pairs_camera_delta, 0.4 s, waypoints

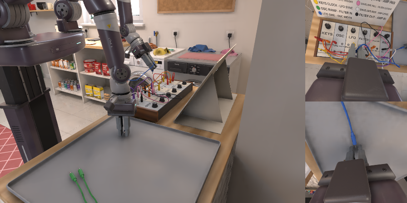R -106 112 735, 2 95 32, 99 2 -12, 15. L 3 -174 990, 57 82 -1, -54 37 -76, 10. Base. Camera 1286, -3 -91 -42

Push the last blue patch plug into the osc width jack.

R: position x=+0 y=+0 z=+0 rotation rx=+0.0 ry=+0.0 rz=-0.1 grip=-15 | L: position x=+0 y=+0 z=+0 grip=-10 | base forward=+0 left=+0 turn_left=+0.0
